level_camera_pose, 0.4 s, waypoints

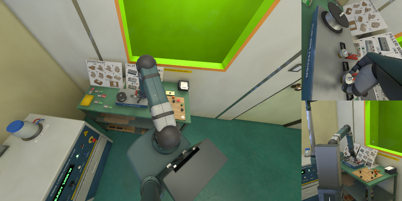R -90 860 628, 20 97 15, -59 0 81, 19, tips 15 22 124, 15 68 126, 7 44 67. Base. Head -35 56. Camera 1797, 0 83 56, 100 0 0
R477715407520597515441500581019t500500500i500500500m500500500 B500500500 E500500

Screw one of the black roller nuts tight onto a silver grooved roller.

R477714407520597515442500581023t500498500i500506499m499500506 B500500499
